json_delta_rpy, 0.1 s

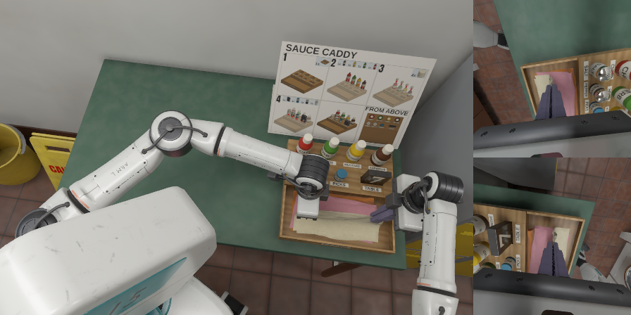R 550 -324 909, -8 12 -99, -90 -44 2, 2. L 463 -153 908, 5 -13 -99, 90 44 -1, 2. Base. Camera 144 -129 1838, 33 21 -92, 57 -82 1

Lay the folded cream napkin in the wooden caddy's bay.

{"right": {"position": {"x": 4.0, "y": 2.1, "z": -4.9}, "grip": 0.03}, "left": {"position": {"x": 4.3, "y": 2.3, "z": -5.7}, "grip": 0.02}}
